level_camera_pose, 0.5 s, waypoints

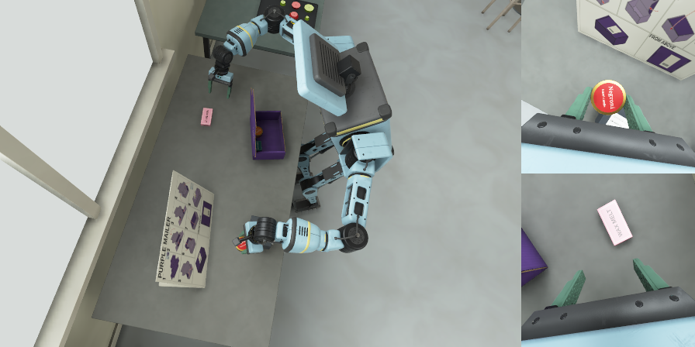R -85 1367 1013, -9 94 -33, -95 1 30, 87. L 50 1282 240, -33 94 -6, -15 1 99, 57. Base. Camera 1464, 8 92 39, 100 -9 0
R479842503491594467405501530087 L512820310467594494485501599057 B500500500

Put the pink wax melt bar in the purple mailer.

R464845487499594466400501506087 L513821310467594494485500599052
